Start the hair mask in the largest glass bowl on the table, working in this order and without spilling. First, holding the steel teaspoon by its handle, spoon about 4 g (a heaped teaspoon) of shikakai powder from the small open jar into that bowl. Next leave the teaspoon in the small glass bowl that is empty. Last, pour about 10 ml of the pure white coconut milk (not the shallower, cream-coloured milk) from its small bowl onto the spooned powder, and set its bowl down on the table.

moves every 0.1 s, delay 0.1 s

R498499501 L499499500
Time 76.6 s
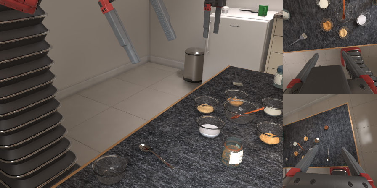C526 R504539379543590493426531440080e439503406 L564566523500600500439500421080e515504518

R498501500 L499501500
R498506500e502507500 L498505500e502507499
R498513500e503514500 L498512501e501514499
R498520501e502522500 L498520500e501522499
R499527501e501528500 L499528500e501528499
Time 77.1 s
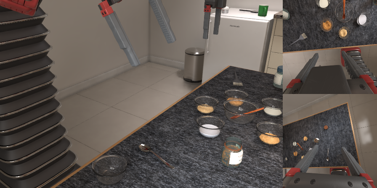C526 R504541379543590493426530440080e438505406 L564568523500600500439500421080e515506518

R499531500e501531500 L499531500e501530499
R499530500e501530500 L499530501e501530499
R498527500e502529500 L498527500e501528499
R498527501e502529500 L498527500e501529499
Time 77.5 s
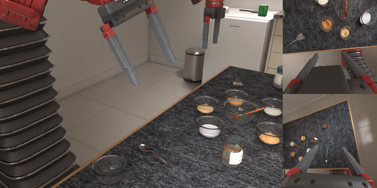C526 R504551379543590493426530440080e438514406 L564578523500600500439500421080e515515518

R498527501e502529500 L498527500e501529499
R499527501e502529500 L498527500e501529499
R499526500e502528500 L499527500e501528499
R499525500e502527501 L499526500e501528499
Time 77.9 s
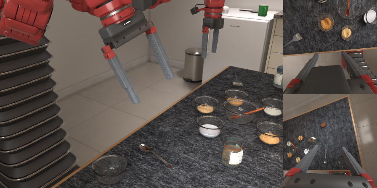C526 R504561379543590493426530440080e438524406 L564587523500600500439500421080e515524518

R499526500e502527501 L499526501e501528499
R499526501e502527501 L498525501e501528500
R498524501e502526501 L498524501e501527500
R498524501e502526500 L498524500e501527499
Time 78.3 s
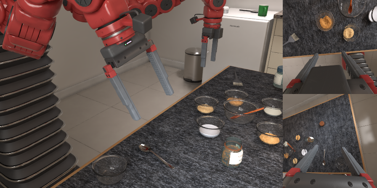C526 R504569379543590493426530440080e438532406 L564596523500600500439500421080e515533518

R498522500e503525500 L499522500e502526499
R499517500e504521501 L499517500e502522499
R499510500
hold
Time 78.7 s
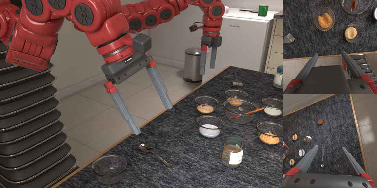C526 R504577379543590493426530440080e438540406 L564604523500600500439500421080e515541518

hold
hold
R492500492500502500500 L509502495501500496460
R484499482500504500500 L521504490503500492460
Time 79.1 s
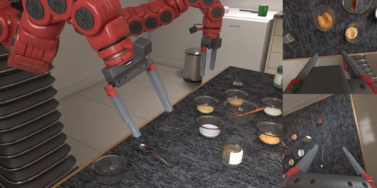C526 R504578379543590493426530440080e439542406 L564605523500600500439500421080e515542518

R473499469500508500500 L535506481505500486460
R465499460500510500500 L544508473505501482460
R458500454500512500500e475502477 L550511463503501478471
R453500452500512500500 L549513454500501477500e498526477
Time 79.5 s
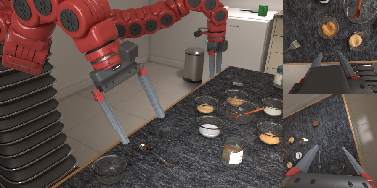C526 R497578371542590490422530446080e434541403 L573607518511599504440510421044e516545514

R450500452500513500500 L543513445496500477500e493532482
R449499453500513500500e469501478 L536513438491500477500e490535485
R449499457500513500500 L528509435487500479500e489537495
R451499462500512500500 L519506434483500481500
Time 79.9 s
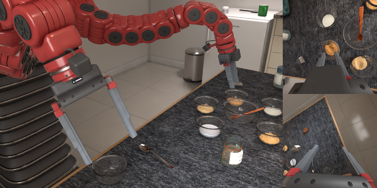C526 R482578355540590484415530457080e424541396 L588611502535594503444523421030e515553507

R459499469500510500500 L510501437480499484500
R469499478499507500500e482503489 L505498442478498486500
R481499487 L501492446477498488500
R490499495500502500500 L499490451477498490500
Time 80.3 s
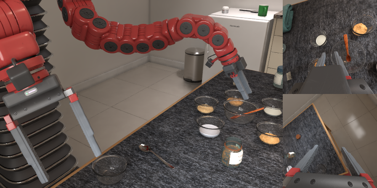C526 R468578344538590480410531468080e416541391 L594613482552584486449518416030e511563507

L498489458480498491500
L498490467483498493500
L497493479
L498495490
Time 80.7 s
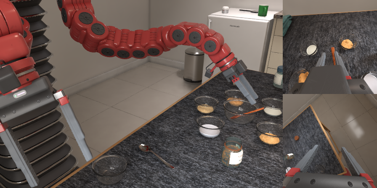C526 R466578342538590479410531469080e414542389 L594610468561574470452504412030e508569510

hold
hold
hold
hold
hold
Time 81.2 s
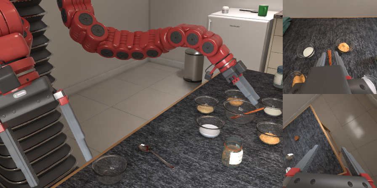C526 R466578342538590479410531469080e414542389 L593609465562571467453500412030e507570511

hold
R499498501 L499498501
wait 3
L503503499
L507507497499501499500
L510511495
L512513495
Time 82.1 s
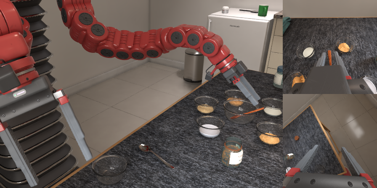C526 R466578342538590479410531469080e414542389 L594610464562571466452500412030e508571510

R499499502 L512512494
L510510495500501499500
L506508497500501500500
R499499501
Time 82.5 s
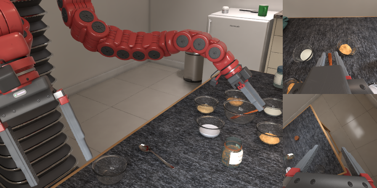C526 R466578342538590479410530469080e414542389 L599615463562570465452500412030e510571505

L501499501
L499498501500500500470
hold
hold
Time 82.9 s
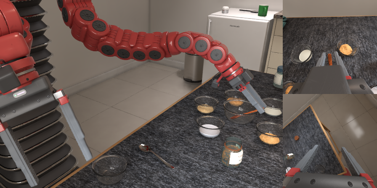C526 R466578342538590479410531469080e414542389 L599616462562570465451500413030e510571504

hold
L500499501
hold
hold
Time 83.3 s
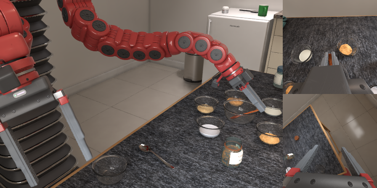C526 R466578342538590479410531469080e414542389 L599615462562570465451500413011e510571504

hold
L502497499501499501500
L504496498502499503500
L504497498503499505500
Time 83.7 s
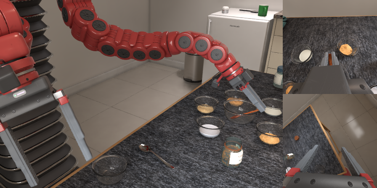C526 R466578342538590479410531469080e414542389 L600615462562571465451500413010e510571504

L501499499505500508500
L498501500505500508500
L495502502504500507500
L494502503
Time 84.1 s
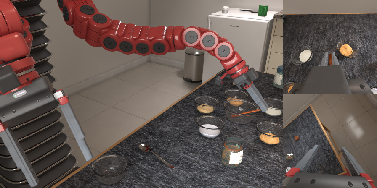C526 R466578342538590479410531469080e414542389 L601615462557576469452500412010e514563497

L493503504
L494503504
hold
hold
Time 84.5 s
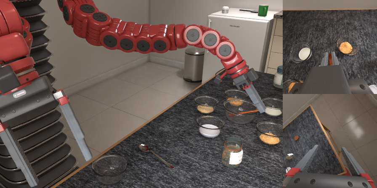C526 R466578342538590479410531469080e414542389 L599616462554579470452500412010e514562497

L500499501500500500520
hold
hold
L499498501
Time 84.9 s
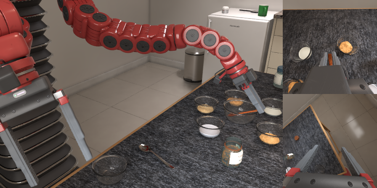C526 R466578342538590479410531469080e414542389 L599617462554579470452500412023e514562497

hold
hold
hold
L493488503
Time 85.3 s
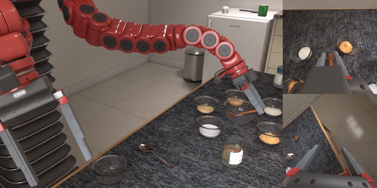C526 R466578342538590479410531469080e414542389 L599617462554579470452500412030e514562497

L485479504500501500500
L470476496502502502500
L454481485504504505500
L443487472505506507500
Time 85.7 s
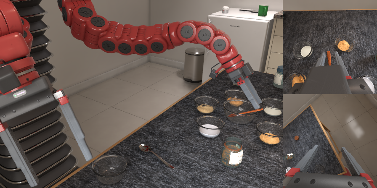C526 R466578342538590479410531469080e414542389 L593611462553580471451501413030e511563500

L438492467506507509500
L435496464507507510500
L435498463507507510500
L434499463507507509500
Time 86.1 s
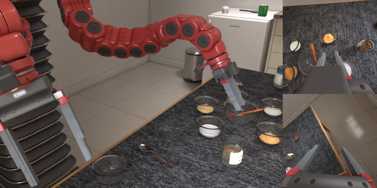C526 R466578342538590479410531469080e414542389 L574608452544586473445502417030e506563499

L434501464507506510500
L434503465507506510500
L434505465507506510500
L433507464506507509500e478498467
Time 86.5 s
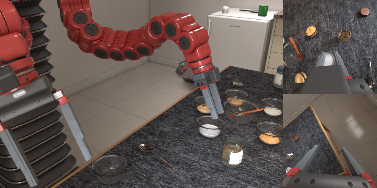C526 R466578342538590479410531469080e414542389 L553609440533592477439503421030e501563492

L433510466506507510500e476496466
L434513467506507509500e472496466
L434515468507506509500
L436516470507506509500
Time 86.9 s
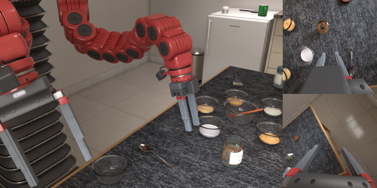C526 R466578342538590479410531469080e414542389 L532613428522596481433501426030e493562482

L440514472506506508500e469499465
L451512477505505507500
L461509483504504505500
L477505491
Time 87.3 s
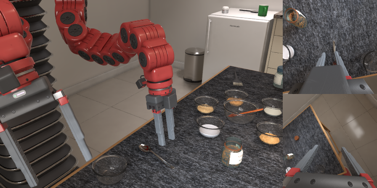C526 R466578342538590479410531469080e414542389 L513618419513598487428500430030e484563471

hold
hold
hold
hold
L500509501500500500492
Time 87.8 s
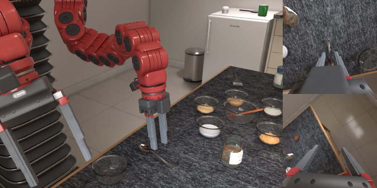C526 R466578342538590479410531469080e414542389 L509619417511599489427500431030e480563468

L501520500
L501527499500500501500
L501528499
L502524500
